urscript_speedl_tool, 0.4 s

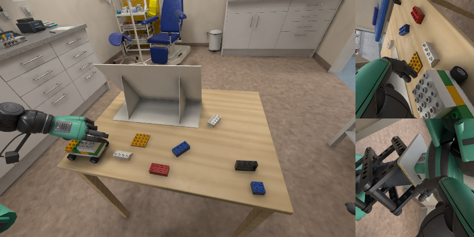R 212 248 26, -43 88 21, -44 0 -90, 76, tips 15 1 124, 24 92 125, 6 92 125, -10 40 66, -21 39 60. L -344 411 364, 9 86 50, -99 1 16, 81, tips 16 2 125, 24 -94 126, 6 -93 126, -10 -41 64, -22 -40 57. Base. Head 20 32. Camera 488, -5 68 73, 100 7 0

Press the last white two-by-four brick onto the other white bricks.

speedl(in_tool([-0.001, 0.000, 0.001, 0.00, 0.00, 0.00]), a=5) # right
rq_move(53) # right
set_thumb([0.000, 0.000, 0.000]) # right
set_index([0.000, 0.000, 0.000]) # right
set_middle([0.000, 0.000, 0.000]) # right
set_ring([0.000, 0.000, 0.000]) # right
set_little([0.000, 0.000, 0.000]) # right
speedl(in_tool([-0.088, -0.162, -0.009, -0.22, 0.00, -0.31]), a=5) # left
rq_move(42) # left
set_thumb([-0.003, -0.003, -0.001]) # left
set_index([0.000, 0.000, 0.000]) # left
set_middle([0.000, 0.000, 0.000]) # left
set_ring([0.000, 0.003, 0.004]) # left
set_little([-0.001, 0.000, 0.004]) # left
set_base([0.000, 0.000, 0.000])
set_head([0.00, 0.00])
